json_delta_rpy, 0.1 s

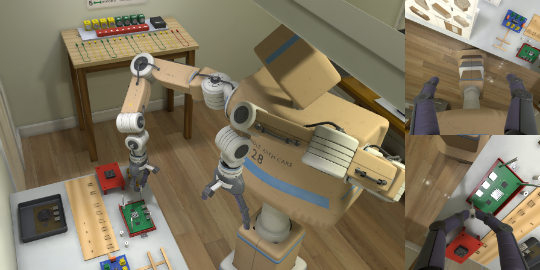R 201 -481 928, 0 0 -100, 98 19 0, 7, tips 0 -12 145, 0 11 146. L 284 -21 1233, 0 0 -100, 0 -100 0, 126, tips 0 75 146, 0 -74 147. Base. Camera 915 409 2095, -60 -50 -62, -67 74 5

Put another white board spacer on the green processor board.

{"right": {"position": {"x": 0.6, "y": -0.2, "z": -2.1}, "grip": 0.00}}
